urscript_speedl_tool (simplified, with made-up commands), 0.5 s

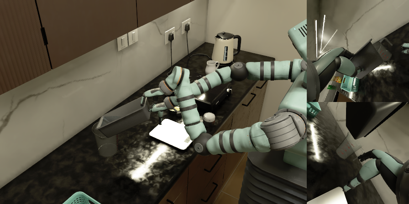R -34 895 1165, -35 93 -2, -93 -36 -4, 81, tips 13 -10 103, 18 89 104, 3 90 105. L -43 737 1041, -22 97 -13, 97 22 -1, 0, tips 12 -33 103, 17 -47 103, 3 -43 105. Camera 1023, -1 56 83, 100 2 0

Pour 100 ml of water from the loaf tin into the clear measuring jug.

right: speedl(in_tool([0.000, 0.000, 0.000, 0.00, 0.00, 0.00]), a=5)
right: rq_move(0)
right: set_thumb([0.000, 0.000, 0.000])
right: set_index([0.000, 0.000, 0.000])
right: set_middle([0.000, 0.000, 0.000])
left: speedl(in_tool([0.001, -0.011, -0.014, -0.08, -0.02, 0.02]), a=5)
left: rq_move(255)
left: set_thumb([0.000, 0.000, 0.000])
left: set_index([0.000, 0.000, 0.000])
left: set_middle([0.000, 0.000, 0.000])
